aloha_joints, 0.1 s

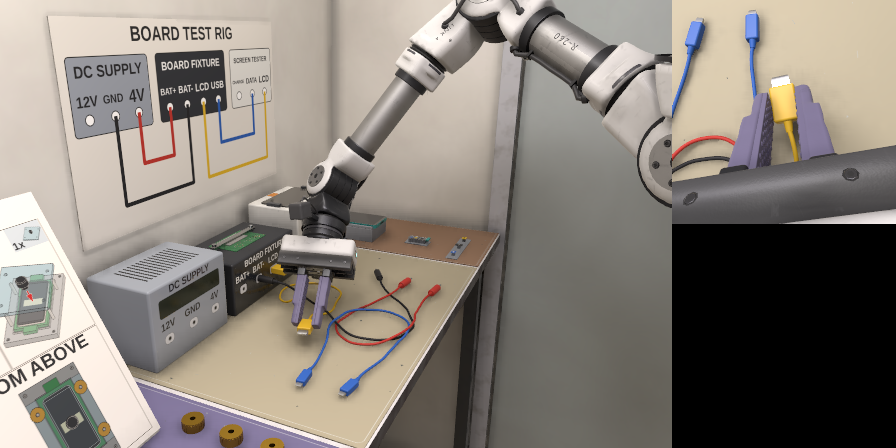R joints 22 123 -146 102 -162 -47 52, 669 176 39, -30 64 -71, 90 44 1, 19. Torso joints 642. Base. Camera 174 731 430, 59 -74 -32, -78 -62 0
[0.387, 2.142, -2.556, 1.780, -2.825, -0.818, 0.901, 0.17, 0.642, 0.000, 0.000, 0.000]

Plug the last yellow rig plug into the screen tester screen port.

[0.531, 2.159, -2.480, 1.839, -2.804, -0.761, 0.964, 0.00, 0.642, 0.000, 0.000, 0.000]
